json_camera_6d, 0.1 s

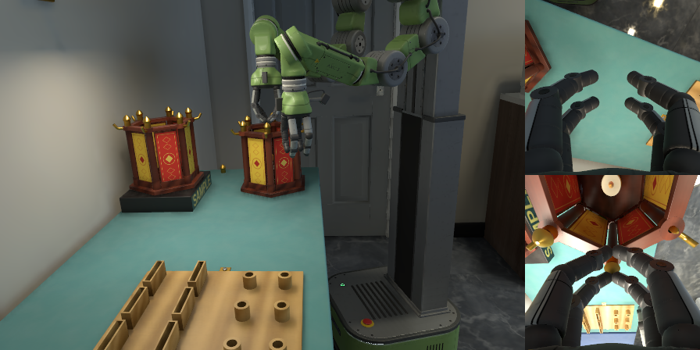R 17 -174 1217, 4 98 18, 99 -1 -13, 0, tips 18 -6 147, 18 7 148, -18 6 147, -18 -8 147. L 88 -67 1029, 6 95 31, 20 30 -93, 32, tips 18 24 146, 18 -24 146, -18 -25 147, -18 24 147. Base. Camera 455, -6 -95 -31
{"right": {"position": [0.017, -0.174, 1.217], "rotation": [0.124, -0.184, 0.975, 0.992, -0.014, -0.128], "gripper": 0.000, "thumb": [0.018, -0.006, 0.147], "index": [0.018, 0.007, 0.148], "middle": [-0.018, 0.006, 0.147], "ring": [-0.018, -0.008, 0.147]}, "left": {"position": [0.088, -0.067, 1.029], "rotation": [0.979, -0.120, 0.166, 0.195, 0.298, -0.934], "gripper": 0.032, "thumb": [0.018, 0.024, 0.146], "index": [0.018, -0.024, 0.146], "middle": [-0.018, -0.025, 0.147], "ring": [-0.018, 0.024, 0.147]}, "base": [0.000, 0.000, 0.000]}

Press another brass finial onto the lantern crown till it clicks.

{"right": {"position": [0.018, -0.163, 1.221], "rotation": [0.125, -0.186, 0.975, 0.991, -0.016, -0.130], "gripper": 0.001, "thumb": [0.018, -0.002, 0.145], "index": [0.018, 0.000, 0.145], "middle": [-0.018, 0.000, 0.145], "ring": [-0.018, -0.004, 0.145]}, "left": {"position": [0.088, -0.067, 1.029], "rotation": [0.979, -0.120, 0.166, 0.195, 0.298, -0.934], "gripper": 0.032, "thumb": [0.018, 0.024, 0.146], "index": [0.018, -0.024, 0.147], "middle": [-0.018, -0.025, 0.147], "ring": [-0.018, 0.024, 0.147]}, "base": [0.000, 0.000, 0.000]}
